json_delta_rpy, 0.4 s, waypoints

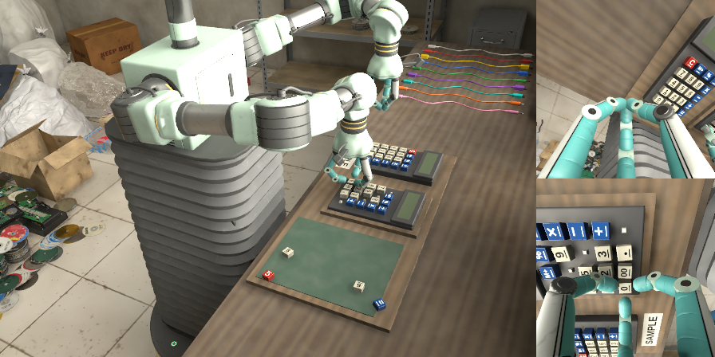R 438 41 43, 0 0 -100, -86 51 0, 25, tips 0 -21 132, 18 9 132, -18 10 133. L 425 315 122, 0 0 -100, 88 -48 -1, 0, tips 0 9 147, 7 -3 147, -6 -3 147. Base. Camera 769 -892 744, -43 70 -57, 88 47 -8

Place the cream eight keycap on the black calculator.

{"right": {"position": {"x": -1.7, "y": -8.0, "z": 11.2}, "thumb": {"thumb_x": 0.0, "thumb_y": 0.2, "thumb_z": 0.1}, "index": {"index_x": 0.2, "index_y": 0.4, "index_z": -0.1}, "middle": {"middle_x": 0.4, "middle_y": -0.2, "middle_z": 0.0}}, "left": {"position": {"x": 0.1, "y": -0.1, "z": -0.1}, "rotation": {"roll": -0.1, "pitch": 0.1, "yaw": -0.6}, "thumb": {"thumb_x": 0.0, "thumb_y": -3.2, "thumb_z": -1.8}, "index": {"index_x": -6.0, "index_y": 3.0, "index_z": -3.0}, "middle": {"middle_x": 4.8, "middle_y": 3.0, "middle_z": -2.5}}, "base": {"forward": -0.1, "left": 0.2, "turn_left": 0.0}}
